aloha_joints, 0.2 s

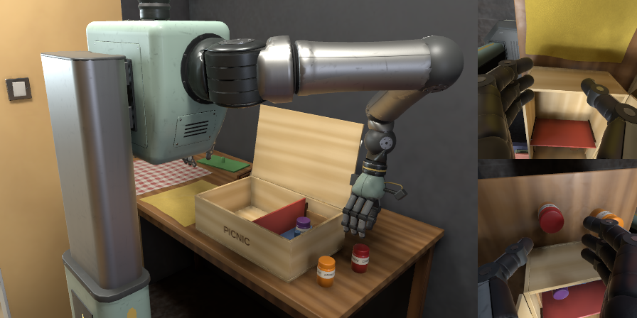R joints 97 44 -123 98 -68 9 -38, 470 -290 929, -19 -1 -98, -98 -2 19, 61, tips 0 -40 145, 23 39 146, 0 38 146, -23 39 147. L joints 108 59 -120 139 -74 -4 -12, 350 261 1013, 0 0 -100, 100 1 0, 59, tips 0 40 145, 23 -37 147, 0 -37 147, -23 -38 146. Torso joints 841. Base. Camera -407 -758 1437, 64 70 -32, 74 -68 0
[1.893, 1.025, -2.094, 2.430, -1.289, -0.077, -0.207, 0.47, 0.000, 0.040, 0.145, 0.023, -0.037, 0.147, 0.000, -0.037, 0.147, -0.023, -0.038, 0.146, 1.685, 0.764, -2.140, 1.711, -1.192, 0.157, -0.672, 0.48, 0.000, -0.040, 0.145, 0.023, 0.039, 0.146, 0.000, 0.038, 0.146, -0.023, 0.039, 0.147, 0.841, 0.000, 0.000, 0.000]

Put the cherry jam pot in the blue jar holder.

[1.893, 1.023, -2.093, 2.429, -1.289, -0.077, -0.207, 0.48, 0.000, 0.040, 0.145, 0.023, -0.038, 0.147, 0.000, -0.038, 0.147, -0.023, -0.038, 0.146, 1.649, 0.758, -2.149, 1.678, -1.164, 0.142, -0.693, 0.49, 0.000, -0.041, 0.145, 0.023, 0.040, 0.146, 0.000, 0.038, 0.146, -0.023, 0.039, 0.147, 0.841, 0.000, 0.000, 0.000]
